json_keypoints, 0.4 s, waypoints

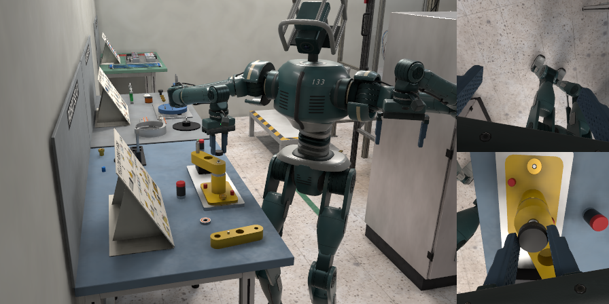R 357 -211 1037, 0 0 -100, 87 -49 0, 33. L 311 390 1168, 0 0 -100, 34 -94 0, 110. Base. Camera 1654 613 1608, -80 -48 -35, -52 86 0
{"right": {"points": [356.5, -210.1, 1157.1, 334.0, -197.7, 1037.0, 379.8, -223.6, 1037.2]}, "left": {"points": [310.9, 390.8, 1288.4, 332.8, 329.1, 1168.6, 288.9, 451.4, 1168.2]}, "base": [0.0, 0.0, 0.000]}

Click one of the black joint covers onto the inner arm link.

{"right": {"points": [358.1, -210.4, 1135.7, 349.2, -205.1, 1015.8, 366.7, -215.0, 1015.7]}, "left": {"points": [311.0, 390.7, 1288.5, 333.0, 329.0, 1168.8, 289.0, 451.4, 1168.3]}}
